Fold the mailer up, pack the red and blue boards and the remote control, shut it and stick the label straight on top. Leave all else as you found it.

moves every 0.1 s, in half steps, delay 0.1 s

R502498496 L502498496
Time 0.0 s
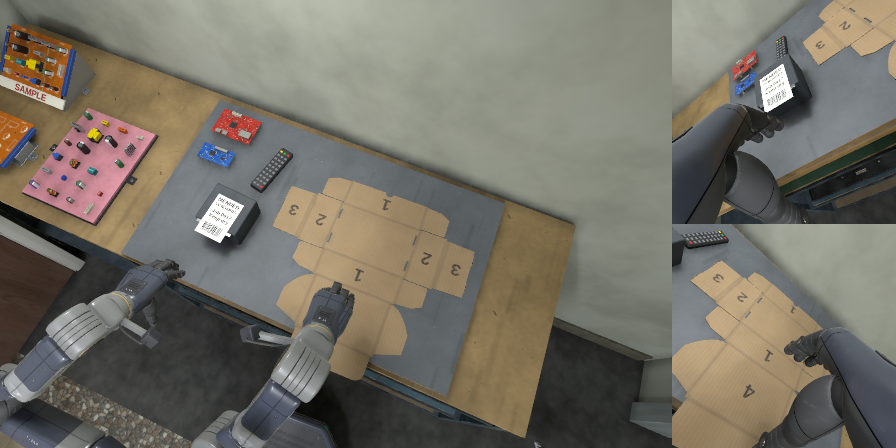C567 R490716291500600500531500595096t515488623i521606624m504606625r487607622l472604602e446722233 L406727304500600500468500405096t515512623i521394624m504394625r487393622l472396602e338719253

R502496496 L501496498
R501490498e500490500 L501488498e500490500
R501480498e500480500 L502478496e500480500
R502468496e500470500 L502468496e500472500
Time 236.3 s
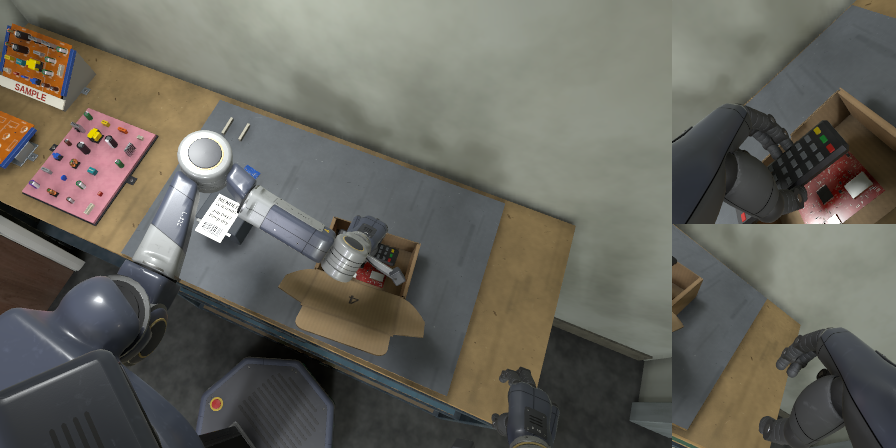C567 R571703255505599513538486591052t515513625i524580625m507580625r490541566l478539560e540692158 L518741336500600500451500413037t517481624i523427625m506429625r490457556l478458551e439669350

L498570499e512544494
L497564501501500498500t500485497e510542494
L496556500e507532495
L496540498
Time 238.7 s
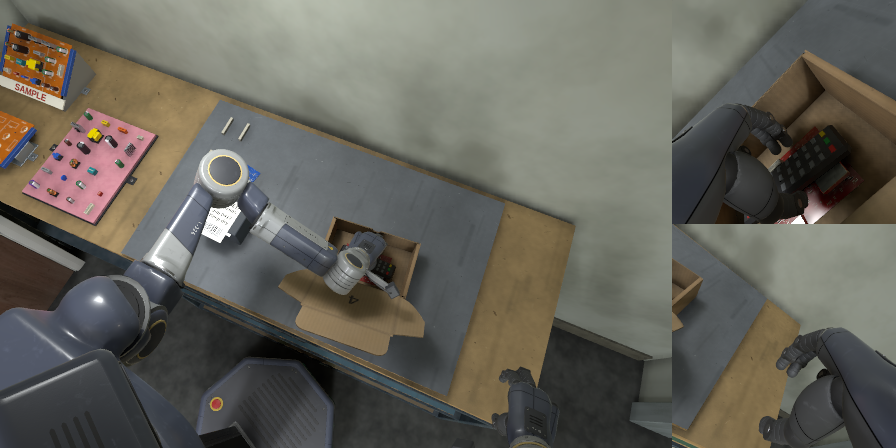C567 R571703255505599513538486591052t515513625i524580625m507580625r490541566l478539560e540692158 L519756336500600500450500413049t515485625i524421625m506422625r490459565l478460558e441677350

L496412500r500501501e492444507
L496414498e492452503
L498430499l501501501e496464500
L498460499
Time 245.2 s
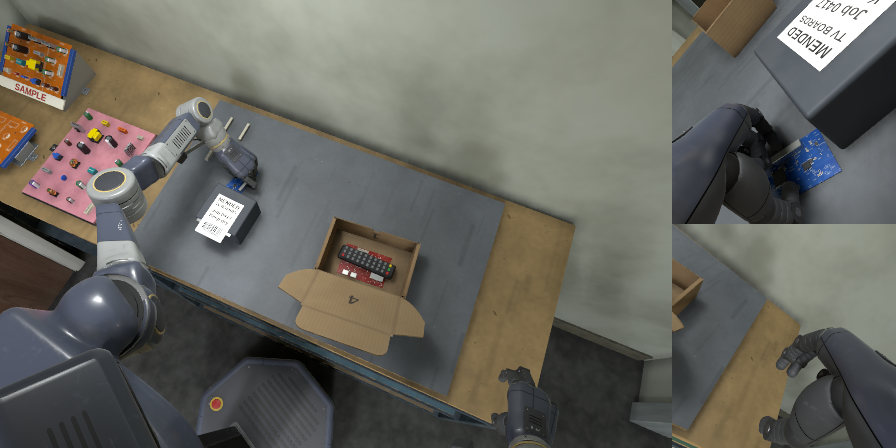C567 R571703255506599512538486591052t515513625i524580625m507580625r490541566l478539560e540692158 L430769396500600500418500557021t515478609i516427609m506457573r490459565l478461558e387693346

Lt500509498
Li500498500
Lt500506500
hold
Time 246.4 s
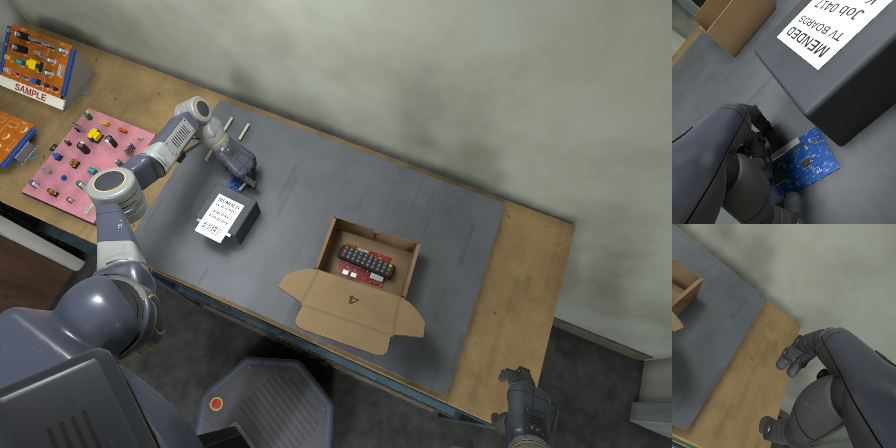C567 R571703255506599512538486591052t515513625i524580625m507580625r490541566l478539560e540692158 L430768396500600500418500557035t515488610i515419611m506457574r490460566l478461559e387694346

hold
hold
L501506498t501491496i501508496
L502508496t502488496i502512496
L502508496
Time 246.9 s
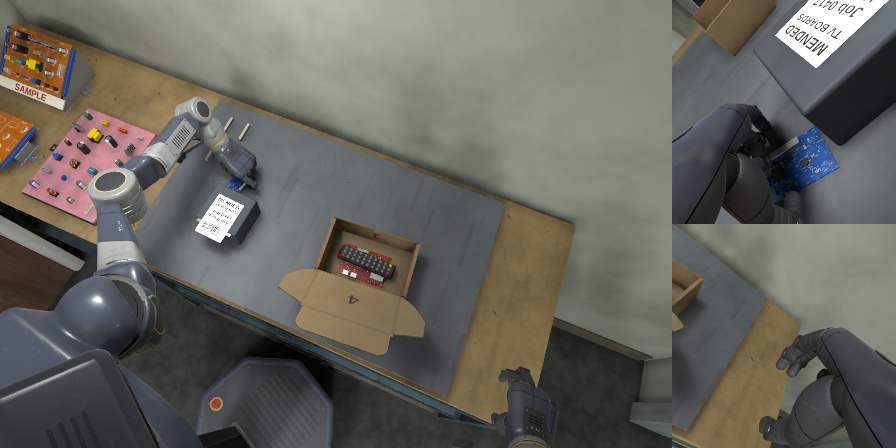C567 R571703255506599512538486591052t515513625i524580625m507580625r490541566l478539560e540692158 L430769396500600500418500557029t516484608i516423609m506457574r490460566l478461559e387694346

L502504496t500497499i500500499
Lt500496499i500502499m500500498r500500498l501500499
Li500503499m500500497r500500497l501500497
Lt500494499i500504499m500500497
Lm500500497r500500497
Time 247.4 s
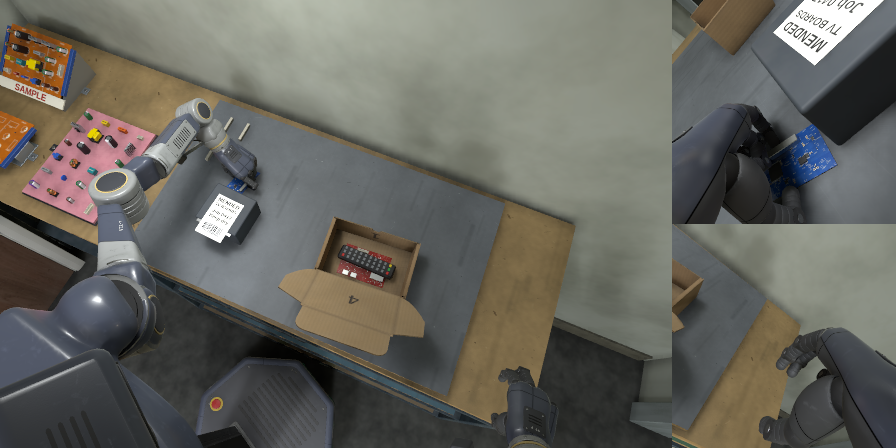C567 R571703255506599512538486591052t515513625i524580625m507580625r490541566l478539560e540692158 L430769396500600500417500557028t516483607i516424608m506457571r490460563l479461557e387694346

Lm500500497r500500497l501500498
hold
Lm500500497r500500497l500499498
hold
Lm500500497r500499498l500499498
hold
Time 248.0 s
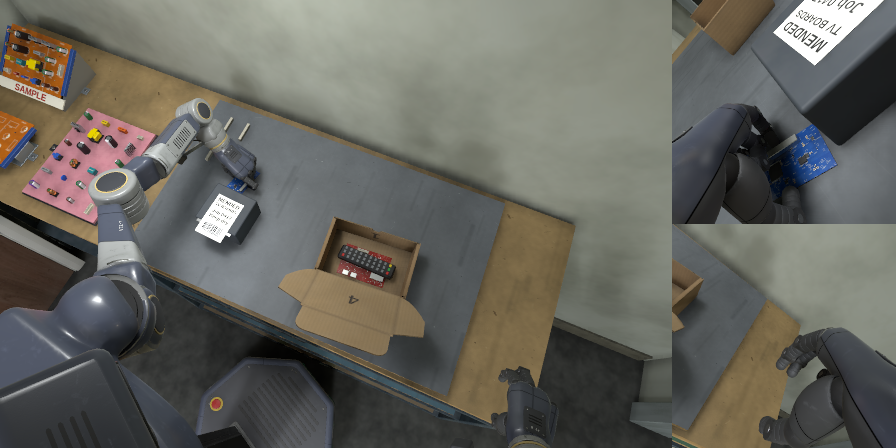C567 R571703255506599512538486591052t515513625i524580625m507580625r490541566l478539560e540692158 L430769396500600500417500557028t516483607i516424608m506456566r490460559l479460553e387694346

hold
Lm500499499r499499499l500499499
hold
hold
Lt500492498i501507498r500499499
Lt501490498i502509498
Lt501489497m500500499r500499499l500500499
Lr500499499
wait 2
L500502496500502500500
hold
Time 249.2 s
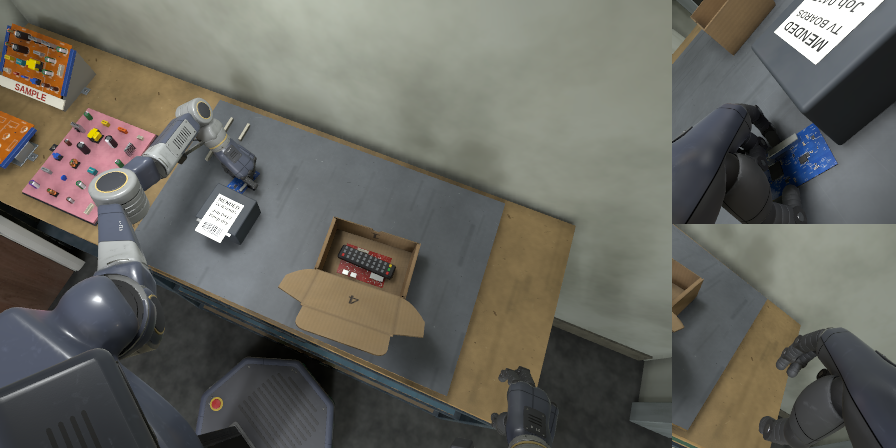C567 R571703255506599512538486591052t515513625i524580625m507580625r490541566l478539560e540692158 L430769396500600500418500557028t517482607i517423608m506456564r490457557l478459551e387694346

hold
L502500496
L502496496
L500492496
L499488497t499491497i500511496m500499499
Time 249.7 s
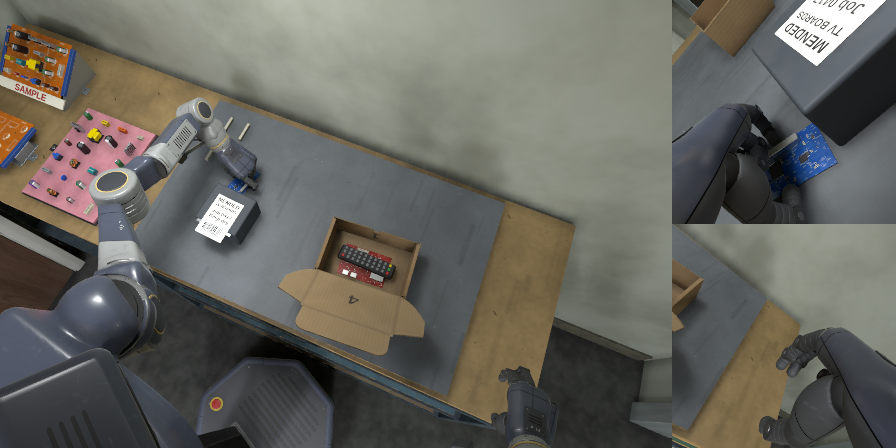C567 R571703255505599512538486591052t515513625i524580625m507580625r490541566l478539560e540692158 L430769396500600500418500557027t517482607i517423609m506456564r490457556l478459551e387694346

L499484497
L500480500
L500480500e499484506
L502482501
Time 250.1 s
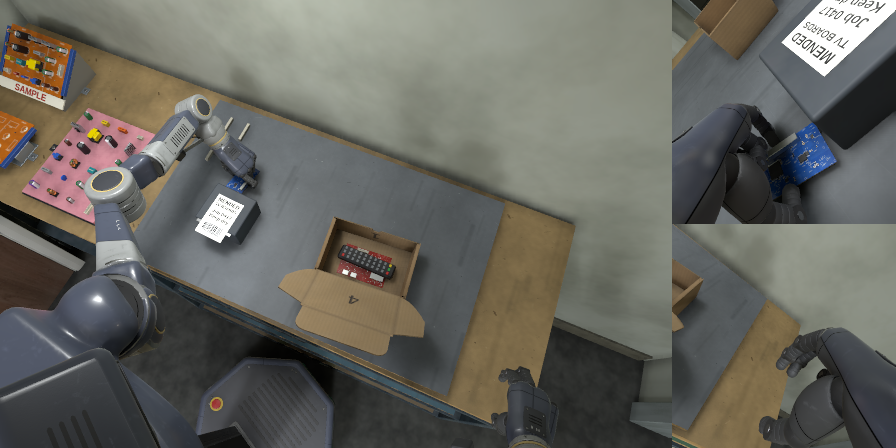C567 R571703255506599512538486591052t515513625i524580625m507580625r490541566l478539560e540692158 L430765396500600500418500557028t517482607i516423608m506455563r490457556l478459551e386692347

L501484503
L502488501
hold
L499496497
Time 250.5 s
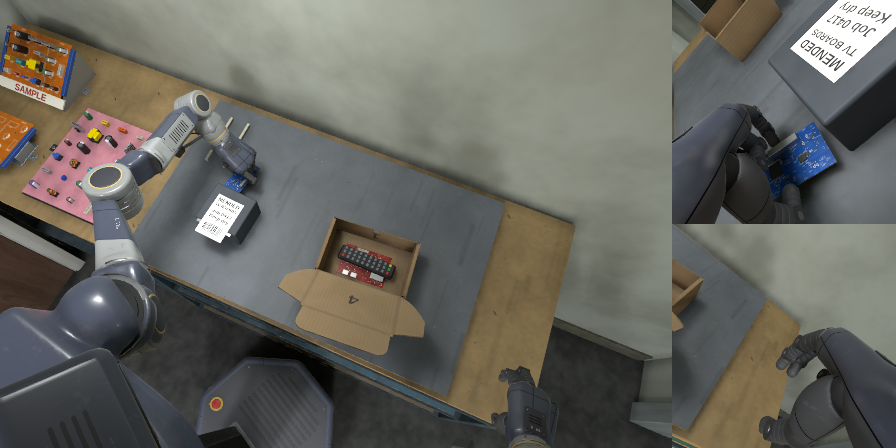C567 R571703255506599512538486591052t515513625i524580625m507580625r490541566l478539560e540692158 L431763397500600500418500557028t517482607i516423608m506455563r490457556l478459551e386690347

hold
hold
L523492493500490500500
L550486489500480500500
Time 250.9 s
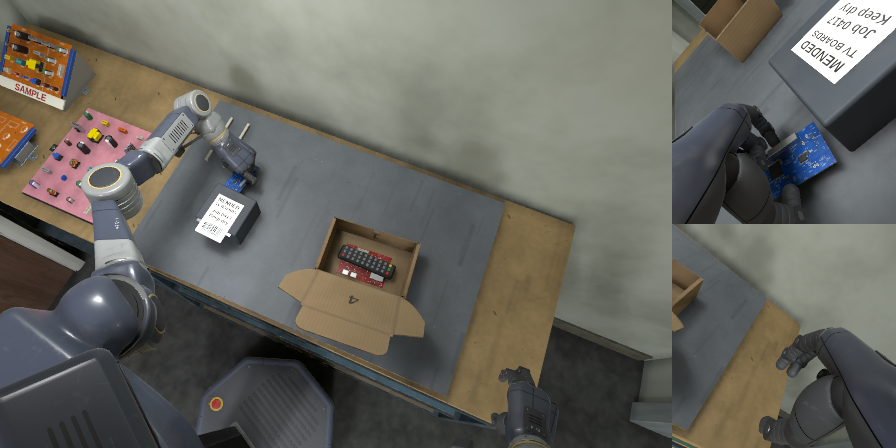C567 R571703255506599512538486591052t515513625i524580625m507580625r490541566l478539560e540692158 L433762396500600500416500555028t517482607i516423608m506455563r490457556l478459551e385690347

L565480485500474500500
L570478483500470500500
L571472477501468498500e480488495
L570468470501466498500e478478496
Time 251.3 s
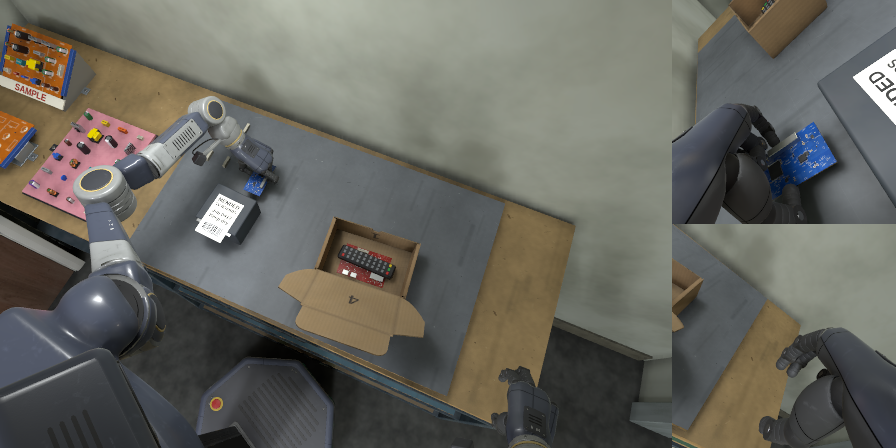C567 R571703255506599512538486591052t515513625i524580625m507580625r490541566l478539560e540692158 L448758393500600500406500535028t517482607i516423608m506455563r490457556l478459551e381689345

L567466463500464500500
L565464458500464500500
L561462456501464498500
L561462456501462498500e494460504
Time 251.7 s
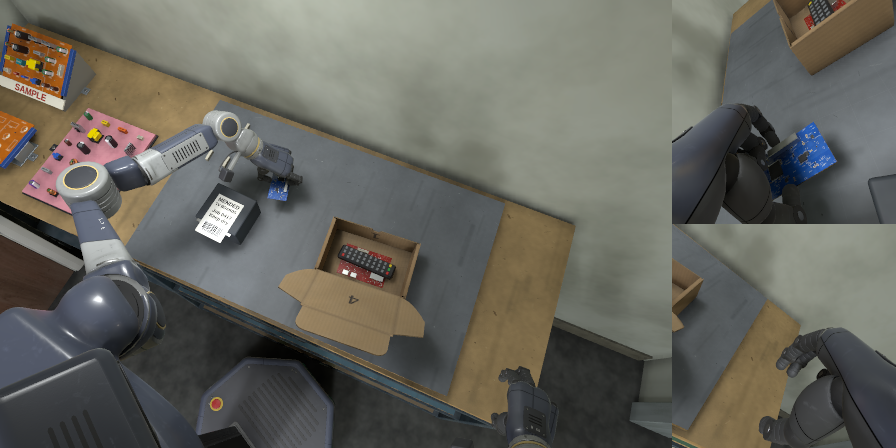C567 R571703255506599512538486591052t515513625i524580625m507580625r490541566l478539560e540692158 L463750384500600500400500509028t517482607i516423608m506455563r490457556l478459551e377683344

L561466456500462500500e509442513
L560472454498464499500e520432519
L558478453498464499500e531430519
L557482452500464500500e549420519
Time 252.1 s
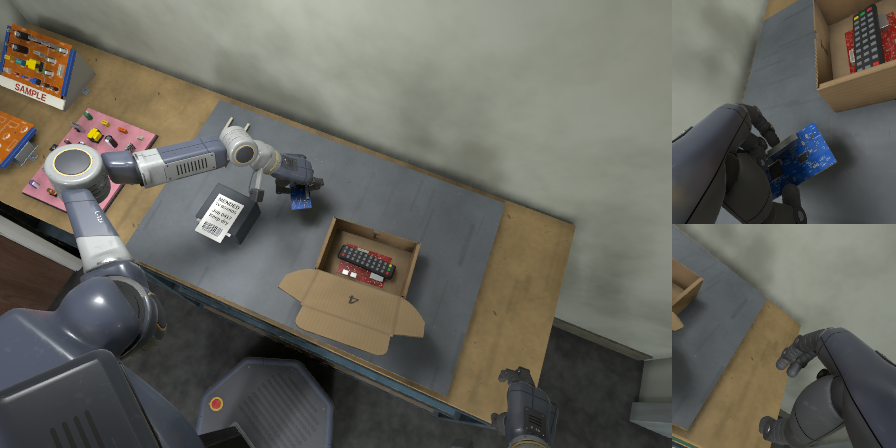C567 R571703255505599512538487591052t515513625i524580625m507580625r490541566l478539560e540692158 L476744375499600500402499481028t517482607i516423608m506455563r490457556l478459551e380669348

L552488452501464498500e556428518
L547496449498466499500t498492498i502511496e548462515
L549496450498466499500e548492516
L549500450498464499500e556516518
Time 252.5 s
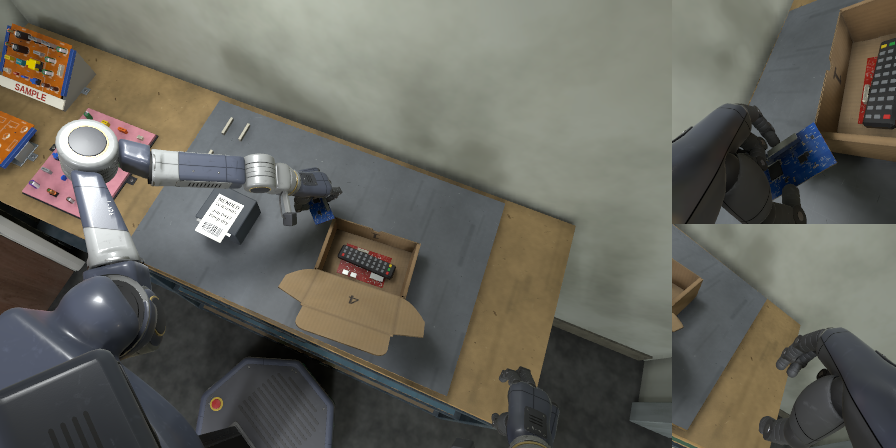C567 R571703255506599512538486591052t515513625i524580625m507580625r490541566l478539560e540692158 L487743364499600500410499457028t515482607i516423608m506455563r490457556l478459551e392659351

L553498450501462498500e557528519
L553498450501462498500e567534517
L554496448501462498500e582532513
L554496448501462498500e591524509
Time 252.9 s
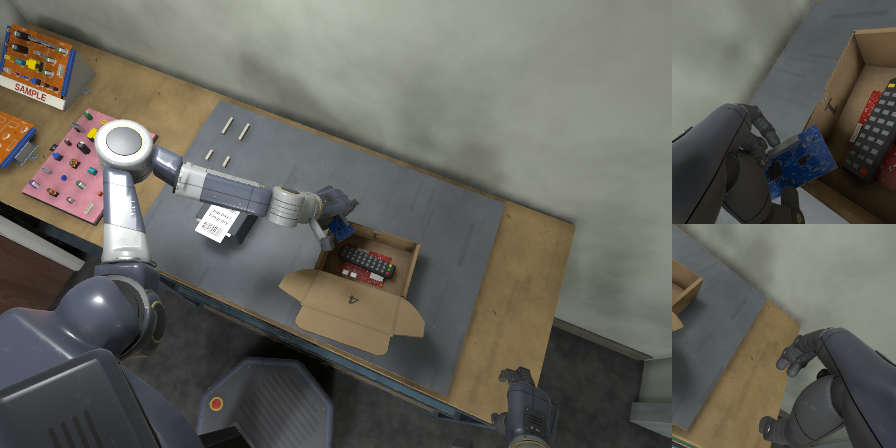C567 R571703255506599512538486591052t515513625i524580625m507580625r490541566l478539560e540692158 L499742353500600500425500433028t515482607i516423608m506455563r490457556l478459551e407666355

L551498449500462500500
L551500449500462500500
L549502448500464500500t501490497
L546506451500466500500e596520480
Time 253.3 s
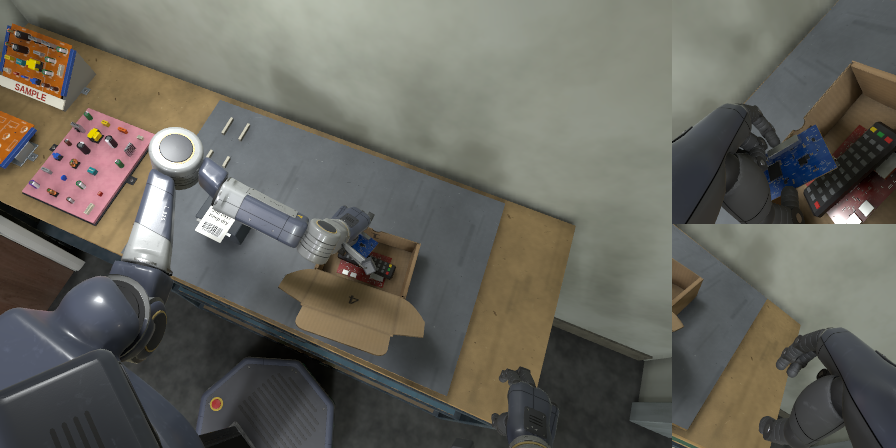C567 R571703255505599512538486591052t515513625i524580625m507580625r490541566l478539560e540692158 L510743343500600500444500417028t515482607i516423608m506455563r490457556l478459551e423670354

L535520464500474500500e580520477
L521538479500486500500e548526483
L506550492500494500500e526532488
L499556497e512530493
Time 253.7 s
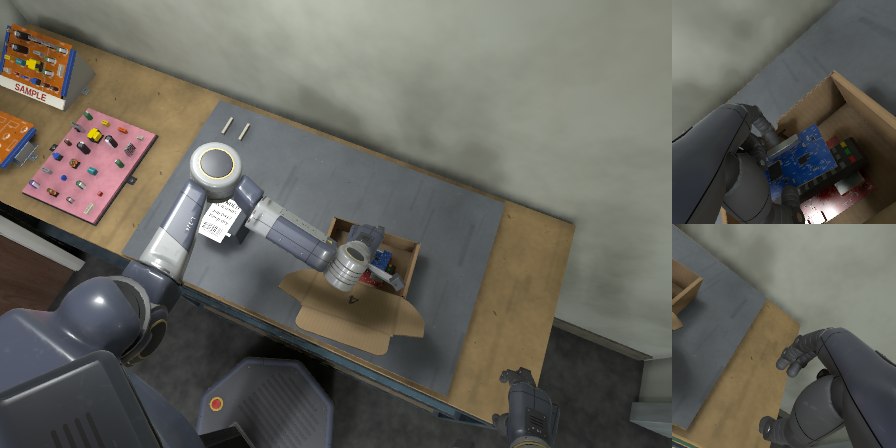C567 R571703255505599513538486591052t515513625i524580625m507580625r490541566l478539560e540692158 L517750336500600500459500409028t515482607i516423608m506455563r490457556l478459551e440677350

L497552501
L496544498
L496534498
L498524499
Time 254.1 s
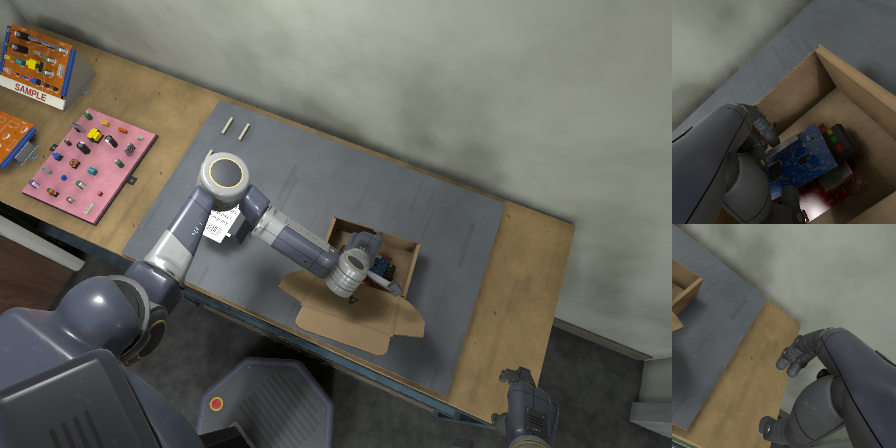C567 R571703255505599513538486591052t515513625i524580625m507580625r490541566l478539560e540692158 L517761336500600500459500409028t515482607i516423608m506455563r490457556l478459551e442682349

L497512501
L497504501
hold
hold
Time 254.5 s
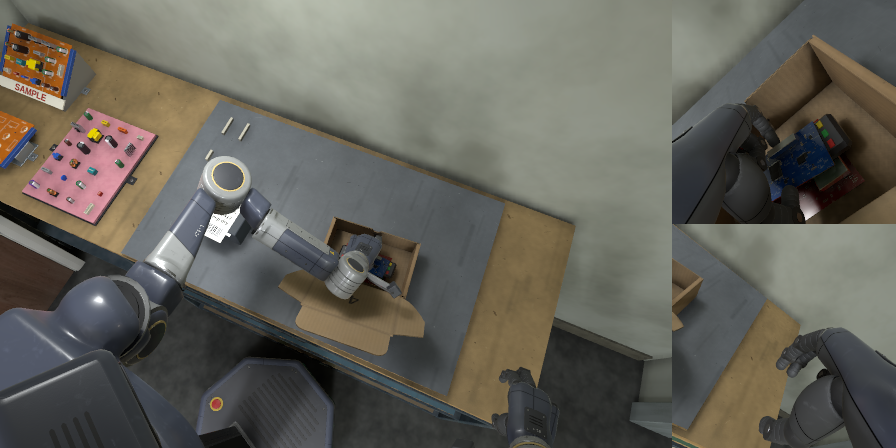C567 R571703255505599513538486591052t515513625i524580625m507580625r490541566l478539560e540692158 L517762336500600500459500409028t515482607i516423608m506455563r490457556l478459551e442684348

Lt501494498i501507498
Lt500499500i500502500
Lt500501500i500499500
Lt499503501i499497501
Lt499504503i499496503
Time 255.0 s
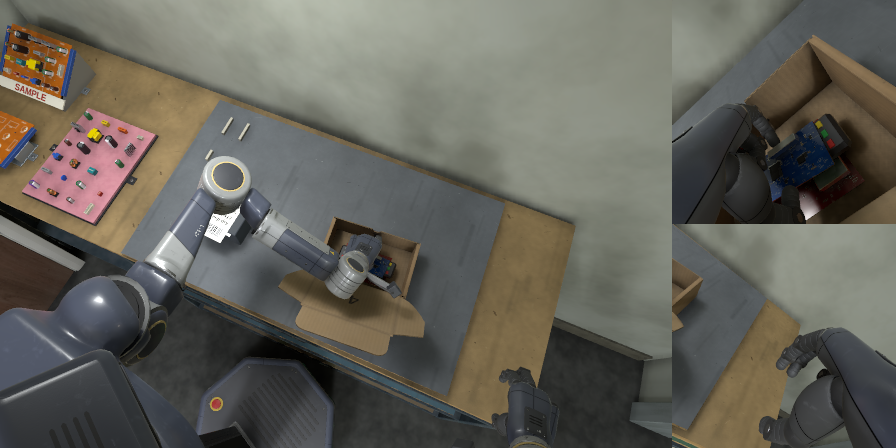C567 R571703255505599513538486591052t515513625i524580625m507580625r490541566l478539560e540692158 L517762336500600500459500409029t515483607i516423608m506455563r490457556l478459551e442684348

Lt499504504i499495505
Lt499503504m500501502r500501502l500501501
Lt500502502i500499502m500501503
Lm500501506r500501504l500501504
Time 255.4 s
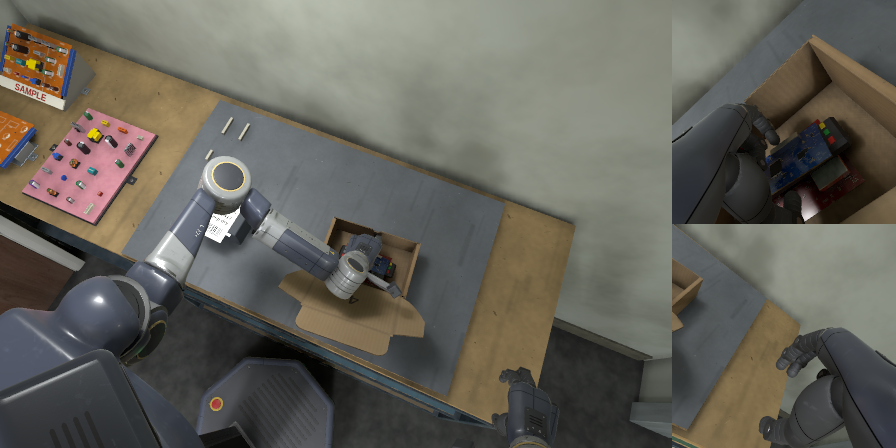C567 R571703255505599513538486591052t515513625i524580625m507580625r490541566l478539560e540692158 L517762336500600500459500409036t514488612i515417613m506455564r490458557l478459552e442684348

Lm500500506r500501504l501501503
L496492498m500501505r500501504
L496474498l501500502
L496452498l500500502e500472504
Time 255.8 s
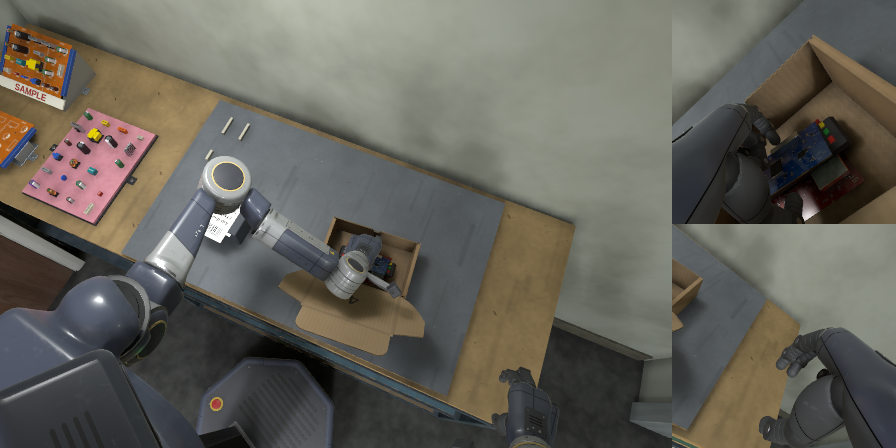C567 R571703255505599512538486591052t515513625i524580625m507580625r490541566l478539560e540692158 L517761336500600500459500409036t515488612i515418613m506456570r490459562l479460555e441683349

L498428499m500500502r500500502e497458507
L495410502m500500502r500500502l500500502e486450511
L484404506501506498500m500500503r500500502e473444514
L472408513501514498500r500500502l500500502
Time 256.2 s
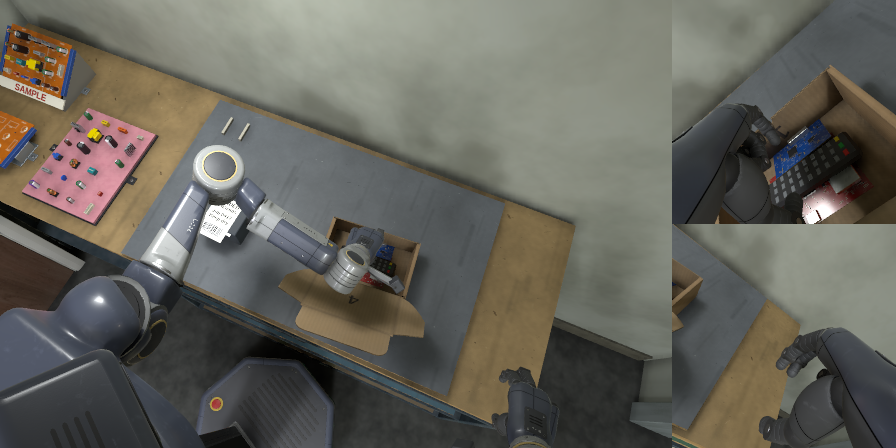C567 R571703255505599513538486591052t515513625i524580625m507580625r490541566l478539560e540692158 L516744336501600500458500409036t515488612i515418613m506457572r490459564l478460557e438672351

L455420525504524497500
L440432533504532497500
L432444536503536495500l501500501e376456509
L431450538503538495500e370462497
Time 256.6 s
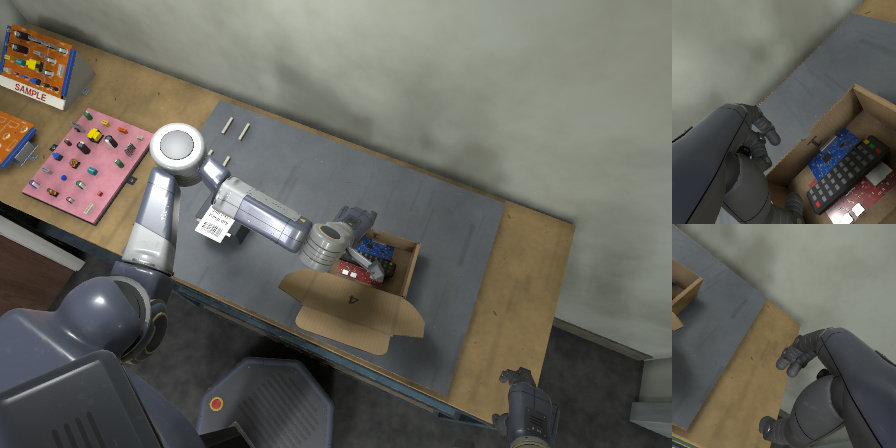C567 R571703255505599513538486591052t515513625i524580625m507580625r490541566l478539560e540692158 L506728342503600502441503419036t515488612i515418613m506457574r490459566l478460559e415661355

L433450537504538495500e369472486
L433450537504536495500e374476472
L433452537504536495500e379480461
L433452537504536497500
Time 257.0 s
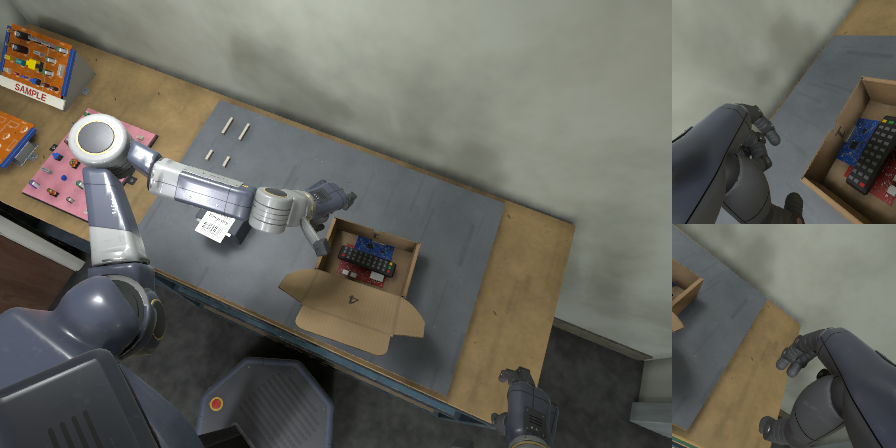C567 R571703255505599513538486591052t515513625i524580625m507580625r490541566l478539560e540692158 L492717350507600504421508439036t515488612i515418613m506457574r490459566l479461560e387655349

L433452537504536497500
L435452537504536495500
L441456534503534495500
L453466524502526496500
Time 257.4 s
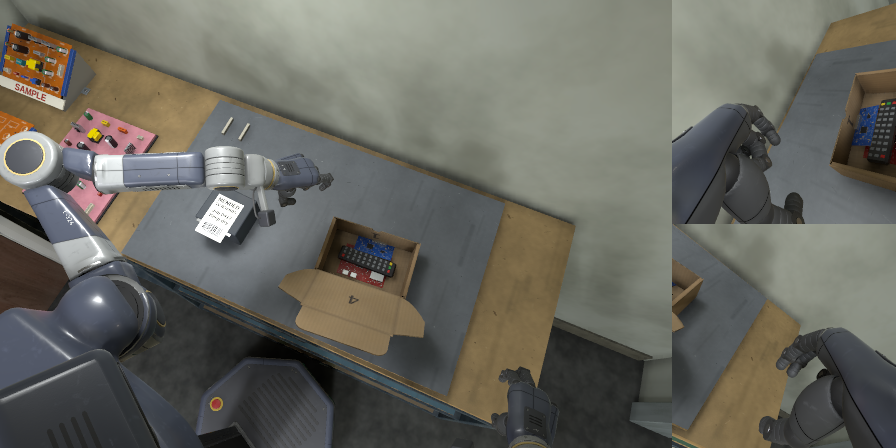C567 R571703255505599513538486591052t515513625i524580625m507580625r490541566l478539560e540692158 L478706358512599504408513463036t515488612i515418613m506457574r490459566l479461560e368658339

L475482510503514499500
L493496501
L499500497500502500500
L499500497
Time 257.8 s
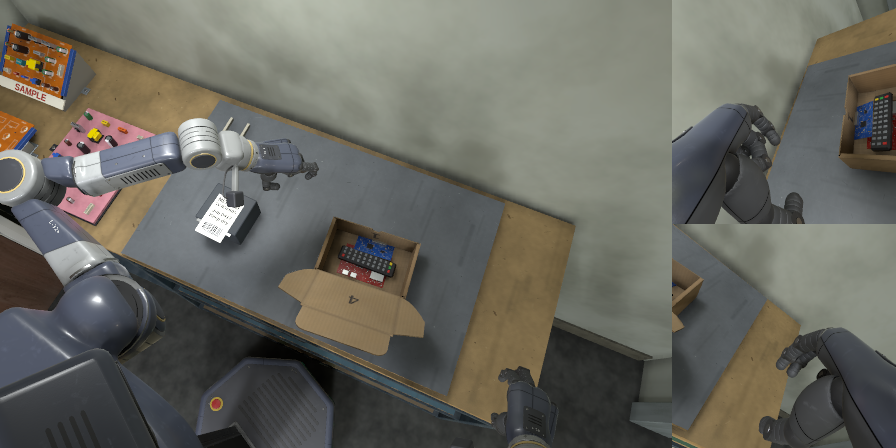C567 R571703255505599512538486591052t515513625i524580625m507580625r490541566l478539560e540692158 L473703361514599504405514471036t515488612i515418613m506457574r490459566l479461560e365661337

hold
B500499502
B501494510
B503486523
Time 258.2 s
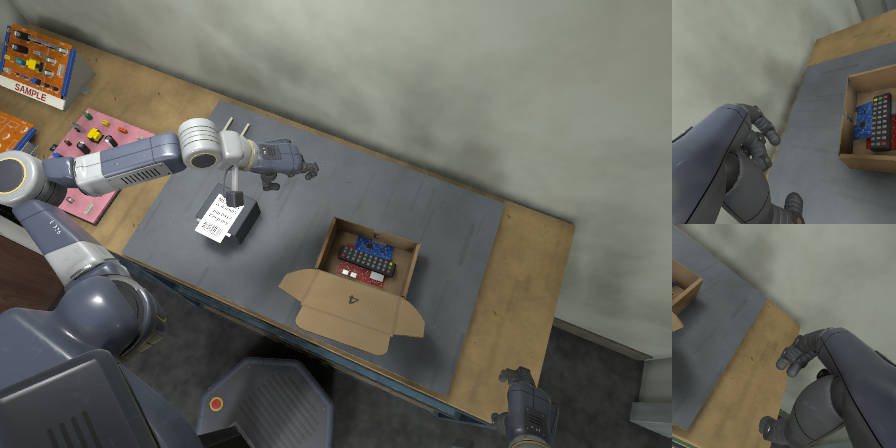C567 R571703256506599512538486592052t515513625i524580625m507580625r490541566l478539560e542692158 L473703361514599504405515471036t515488612i515418613m506457574r490459566l479461560e364661335

B505478537
B507470549
B508464559
B509460566
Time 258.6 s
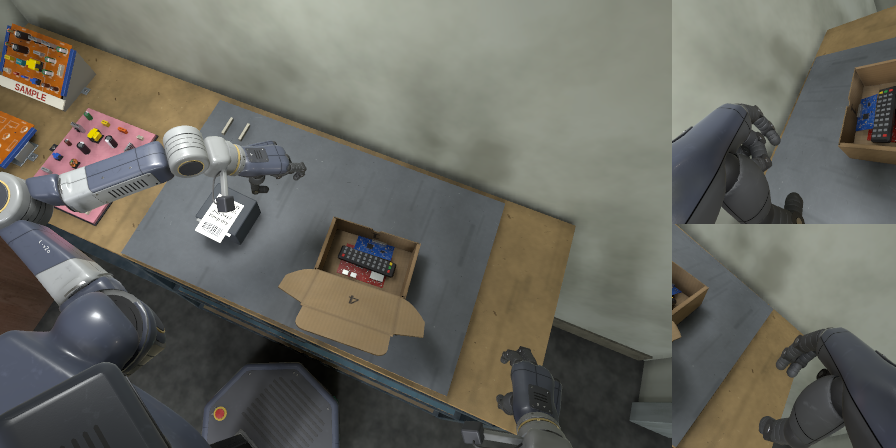C567 R576703267504599513526486596052t515513625i524580625m507580625r490541566l478539560e561692168 L465703359513599506410514460036t515488612i515418613m506457574r490459566l479461560e360661318

B510458570
B511458571
B511459569
B509462564
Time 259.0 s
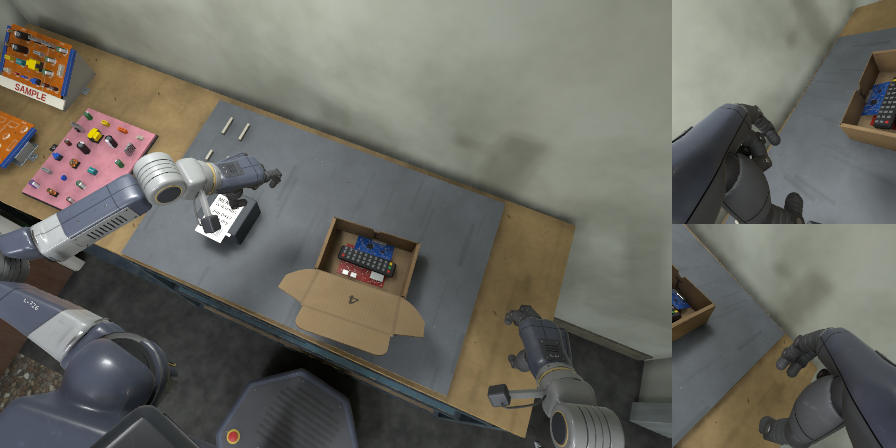C567 R581703286501599514505486599052t515513625i524580625m507580625r490541566l478539560e588692187 L453703352512599509420514441036t515488612i515418613m506457574r490459566l479461560e359661290

B508467556
B506474545
B504481533
B502489519
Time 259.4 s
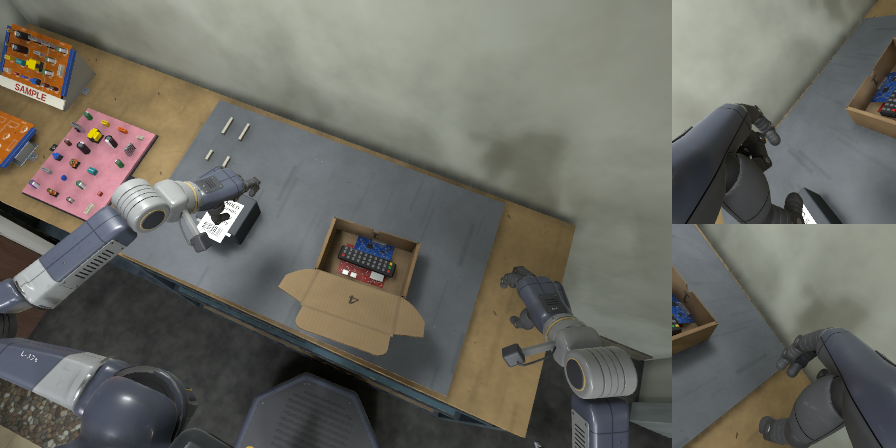C567 R582703301498599513489486598052t515513625i524580625m507580625r490541566l478539560e602692202 L445703346510599510431514429036t515488612i515418613m506457574r490459566l479461560e361661271

hold
hold
hold
hold
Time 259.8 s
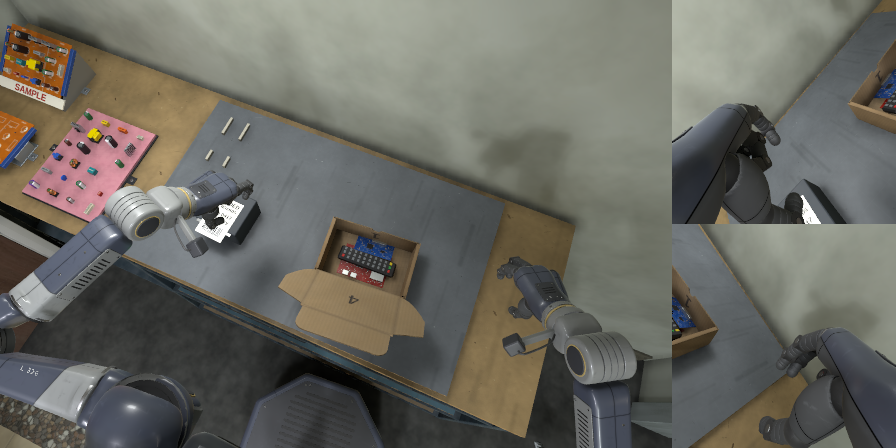C567 R581703303499599513487486598052t515513625i524580625m507580625r490541566l478539560e603692203 L443703345510599510432515428036t515488612i515418613m506457574r490459566l479461560e361661270

hold
hold
hold
hold
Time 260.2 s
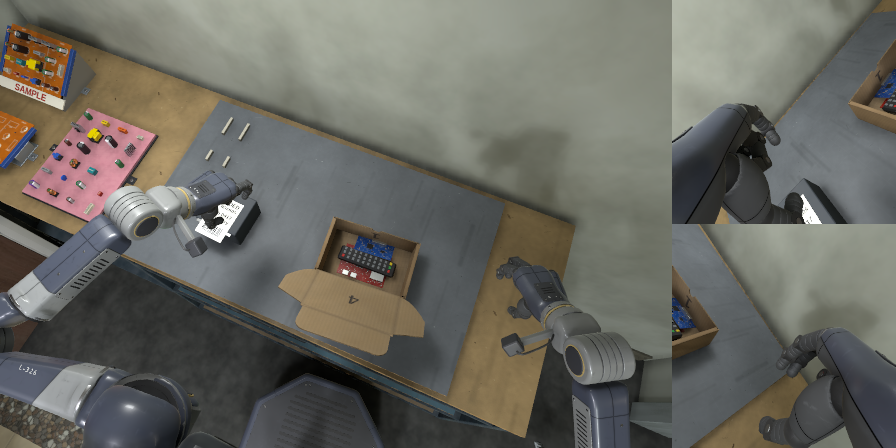C567 R581703303498599514487486598052t515513625i524580625m507580625r490541566l478539560e603692203 L443703345510599510432514428036t515488612i515418613m506457574r490459566l479461560e361661270

hold
Rt498488500i497512500m497513501
Rt496481500i497510501m497518501
Rt496479498i498518498m498518500
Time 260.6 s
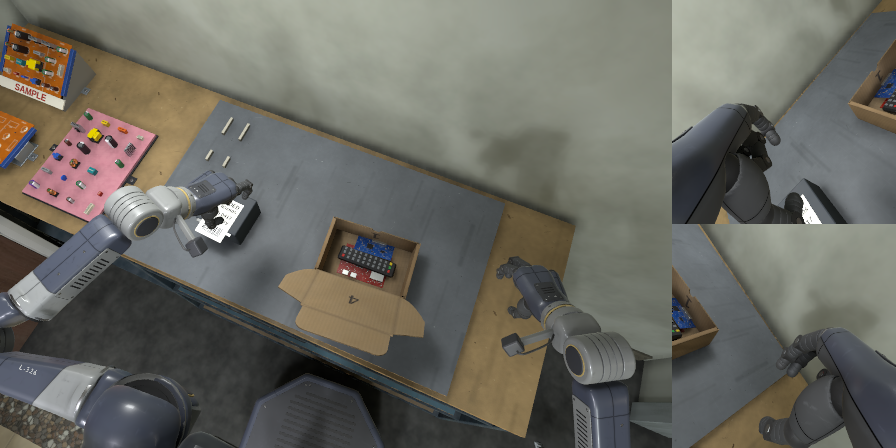C567 R581703303498599514487486598065t514507625i523586626m505587626r490541566l478539560e603692203 L443703345510599510432514428036t515488612i515418613m506457574r490459566l479461560e361661270

Rt496480496i500516497m500518498
Rt498486496i501515497m500518497
Rm500514498
Ri500506499m500510499
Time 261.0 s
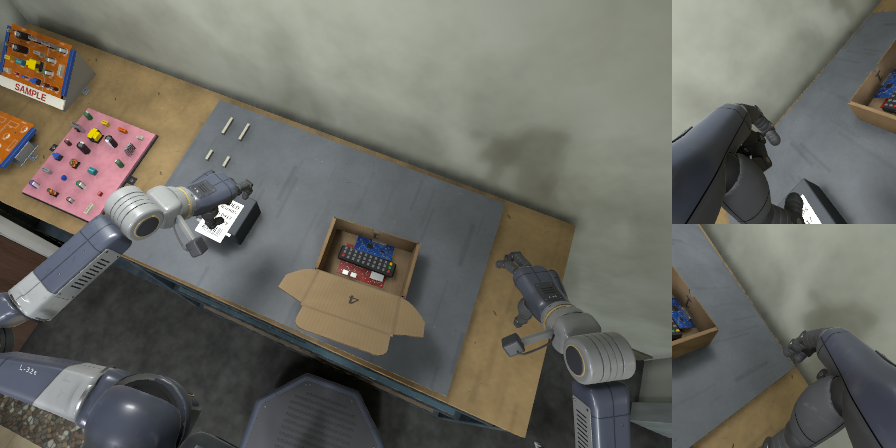C567 R581703303498599514487486598096t510484621i522606623m504611624r490541566l478539560e603692203 L443703345510599510432514428036t515488612i515418613m506457574r490459566l479461560e361661270

Ri500506498m500507499
Ri500506498
Ri500506498
Rm500501500
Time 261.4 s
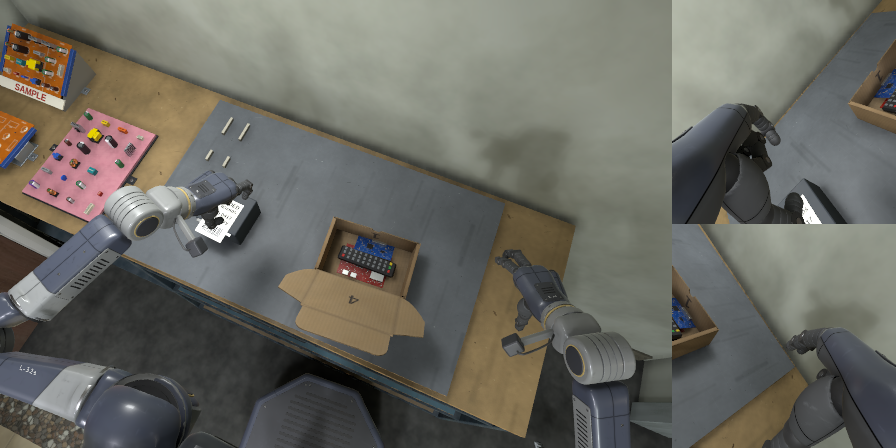C567 R581703303498599514487486598096t510482620i522614620m504619623r490541566l478539560e603692203 L443703345510599510432514428036t515488612i515418613m506457574r490459566l479461560e361661270

Ri500503499
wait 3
R499498497
hold
hold
R476504513501488498500
R452508530500476496500
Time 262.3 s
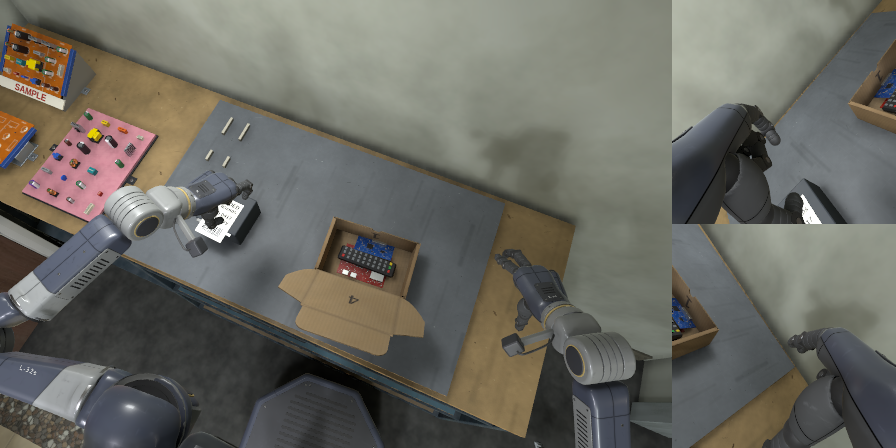C567 R579703304499599514483486598096t510482620i522616620m504620623r490541566l478539560e603692205 L443703345510599511432514428036t515488612i515418613m506457574r490459566l479461560e361661270

R440512537500468496500
R434512539501466494500e503494559
R432512540501466494500e501496558
R434512539503466495500e495496564
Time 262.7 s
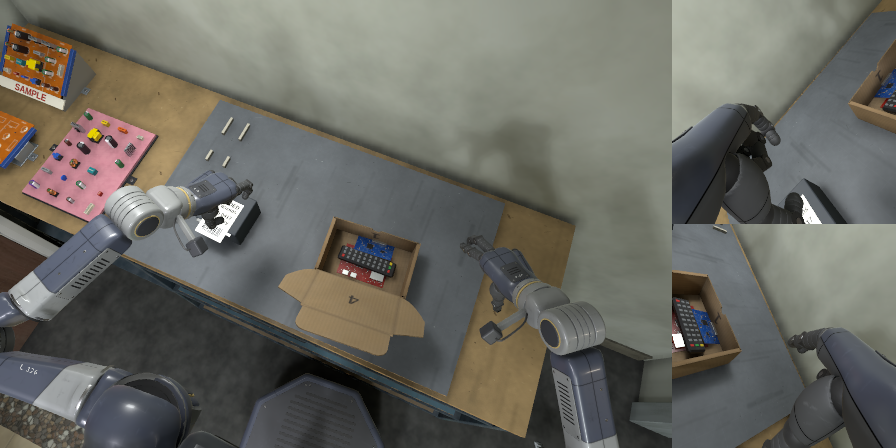C567 R565706313500599513459488590096t510482620i522616620m504620623r490541566l478539560e604691218 L443703345510599510432514428036t515488612i515418613m506457574r490459566l479461560e361661270

R435514537502466496500e490500566
R434512539500466496500e488496570
R434512539501466494500e483496572
R434514539503466495500e479496570
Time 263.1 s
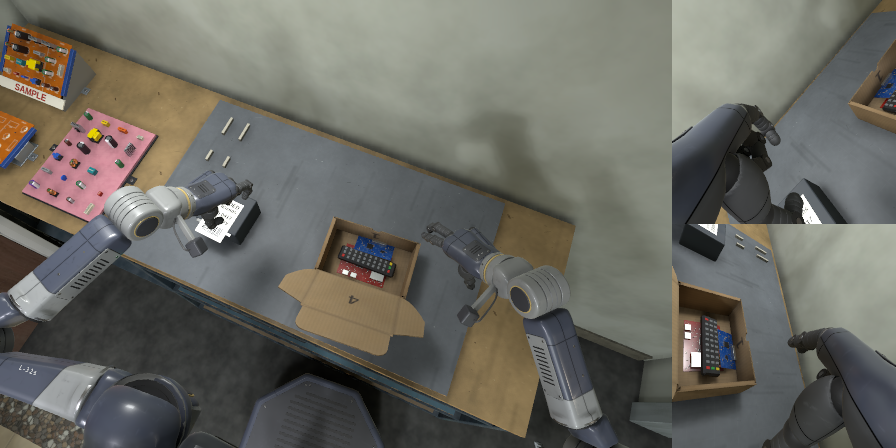C567 R551709323500599513436490576096t510482620i522616620m504620623r490541566l478539560e601690233 L443703345510599511432514428036t515488612i515418613m506457574r490459566l479461560e361661270

R434514539502466496500e474496572
R434512539500466496500e469496574
R435510537501466494500e465492572
R437512538503466495500e462490570
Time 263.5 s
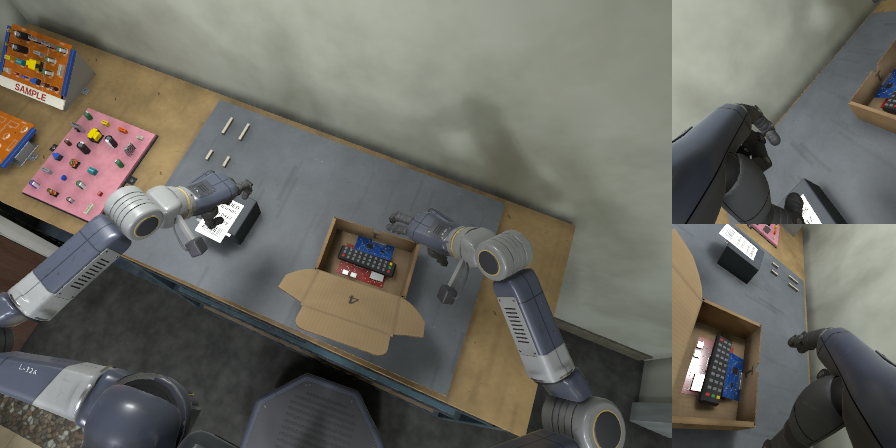C567 R536713332501599513418493557096t510482620i522616620m504620623r490541566l478539560e595689249 L443703345510599510432514428036t515488612i515418613m506457574r490459566l479461560e361661270

R436520540503466495500e456496568
R437530538503466495500e452500563
R450548529504474495500
R466564519507482495500
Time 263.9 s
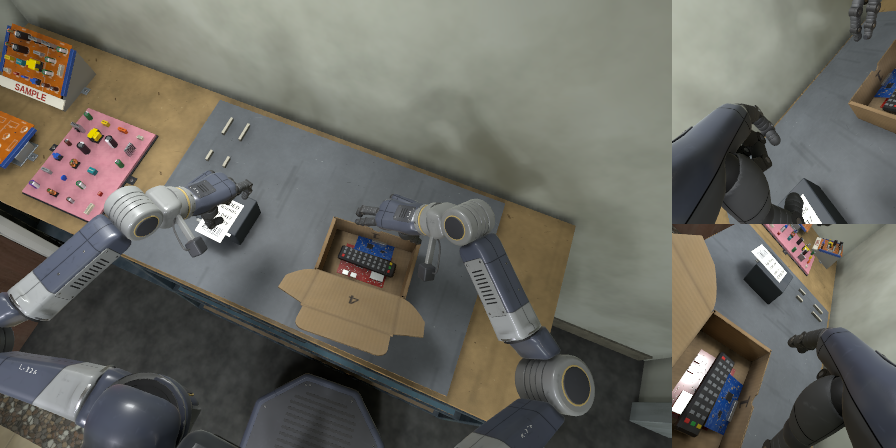C567 R523720341501599515406496535096t510482620i522616620m504620623r490541566l478539560e585689262 L443703345510599510432514428036t515488612i515418613m506457574r490459566l479461560e361661270

R484574510509490495500
R496574503510496498500
R503570499509500500500e497538483
R503564499507500499500e498530486
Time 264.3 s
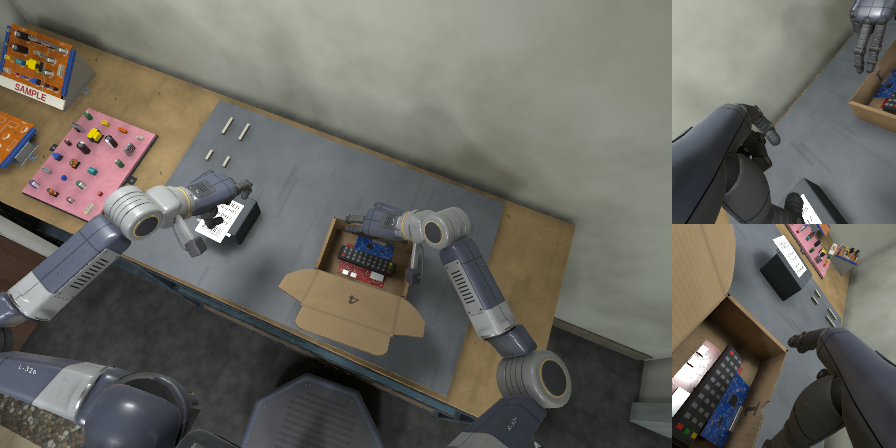C567 R521736343503598521405496530096t510482620i522616620m504620623r490541566l478539560e583698261 L443703345510599510432514428036t515488612i515418613m506457574r490459566l479461560e361661270

R503558499505500498500
R502552501
R502548501503500499500
R502546501504500500500
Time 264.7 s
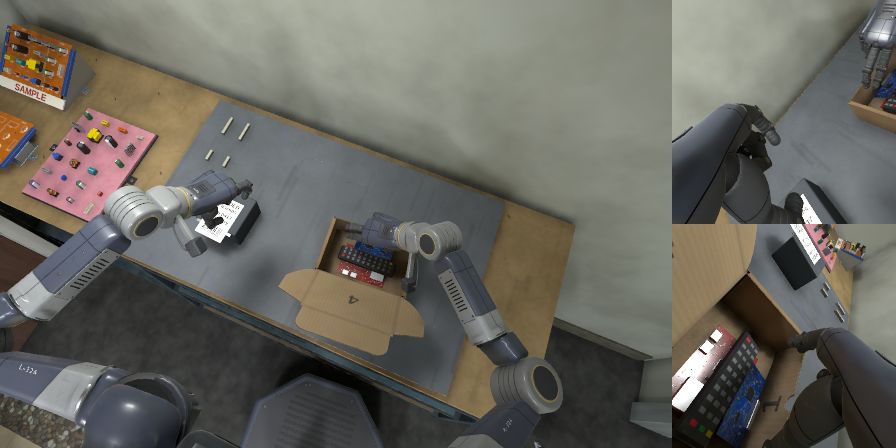C567 R521749344504597524405496530096t510482620i522616620m504620623r490541566l478539560e581704259 L443703345510599510432514428036t515488612i515418613m506457574r490459566l479461560e361661270

R503542499
R503536499503500499500
R501530498
R501524498e496504500
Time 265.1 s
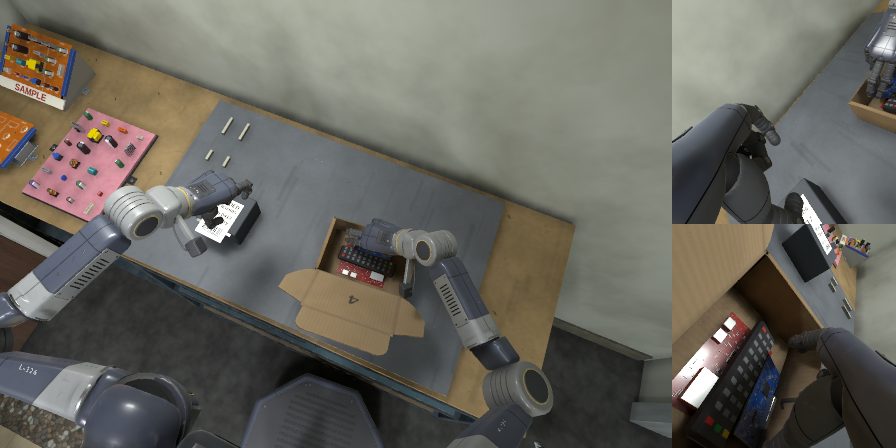C567 R521757344504597526405496530096t510482620i522616620m504620623r490541566l478539560e579708257 L443703345510599510432514428036t515488612i515418613m506457574r490459566l479461560e361661270

R501520498
R501516498
R500518496
R502516496
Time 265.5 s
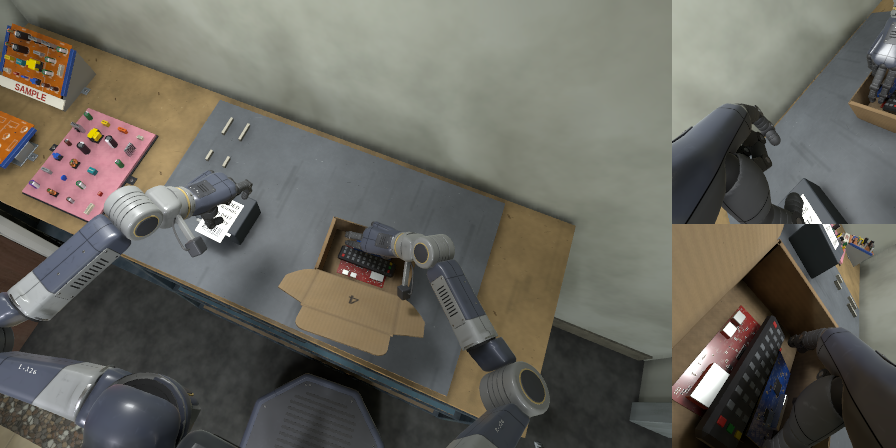C567 R521762344504597526405496530096t510482620i522616620m504620623r490541566l478539560e578710257 L443703345510599510432514428036t515488612i515418613m506457574r490459566l479461560e361661270

R501510498
Rl501500500
hold
hold
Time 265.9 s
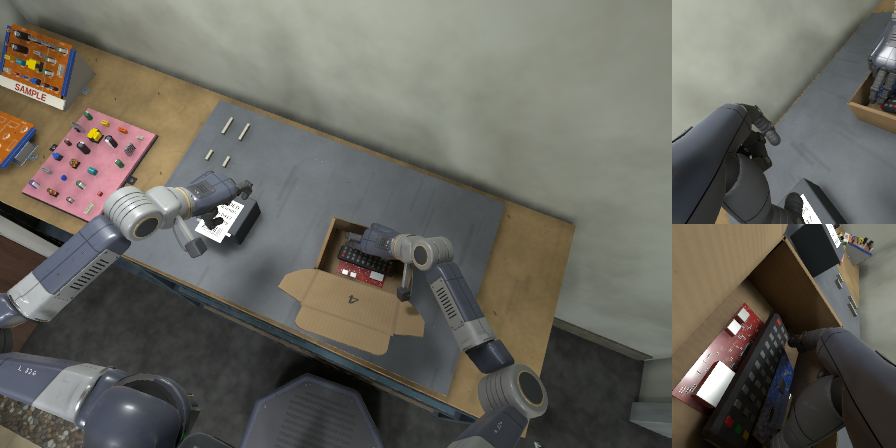C567 R521762344504596527405496530096t510482620i522616620m504620623r490541566l479539559e578710256 L443703345510599511432515428036t515488612i515418613m506457574r490459566l479461560e361661270

hold
R500502496509500495500
R501502494517500493500
R499502493512500494500i500502499
